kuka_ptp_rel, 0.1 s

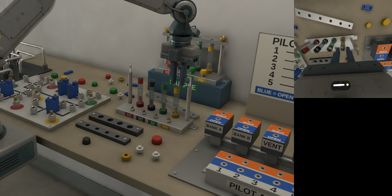R joints 28 41 -21 71 14 71 -49, 525 -398 998, -1 0 -100, 0 -100 0, 20. Torso joints 491. Base. Camera -357 -849 1369, 77 49 -40, 55 -83 3

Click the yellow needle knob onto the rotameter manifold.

PTP_REL {A1 0.19, A2 0.89, A3 0.13, A4 -2.58, A5 0.39, A6 1.13, A7 0.90}
